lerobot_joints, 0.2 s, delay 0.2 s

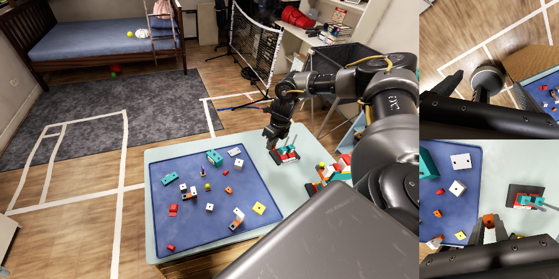R joints 91 69 -119 85 -62 3 -75, 438 -581 163, -1 1 -100, 4 -100 -1, 21. L joints 117 48 -126 132 -67 3 -162, 399 320 299, 0 -1 -100, 48 -88 1, 110. Torso joints 803. Base. Camera 117 -45 780, 58 -39 -72, -56 -83 0
{"right_j1.pos": 90.9, "right_j2.pos": 69.0, "right_j3.pos": -118.9, "right_j4.pos": 85.3, "right_j5.pos": -62.2, "right_j6.pos": 2.9, "right_j7.pos": -75.4, "right_grip.pos": 19, "left_j1.pos": 116.6, "left_j2.pos": 48.1, "left_j3.pos": -125.8, "left_j4.pos": 132.4, "left_j5.pos": -66.7, "left_j6.pos": 3.0, "left_j7.pos": -162.2, "left_grip.pos": 100, "t1.pos": 803.0, "forward.pos": 0.0, "left.pos": 0.0, "turn_left.pos": 0.0}

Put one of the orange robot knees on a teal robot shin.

{"right_j1.pos": 93.8, "right_j2.pos": 70.6, "right_j3.pos": -118.6, "right_j4.pos": 63.2, "right_j5.pos": -68.1, "right_j6.pos": 12.0, "right_j7.pos": -85.4, "right_grip.pos": 0, "left_j1.pos": 116.6, "left_j2.pos": 48.1, "left_j3.pos": -125.8, "left_j4.pos": 132.4, "left_j5.pos": -66.7, "left_j6.pos": 3.0, "left_j7.pos": -162.2, "left_grip.pos": 100, "t1.pos": 802.9, "forward.pos": 0.0, "left.pos": 0.0, "turn_left.pos": 0.0}
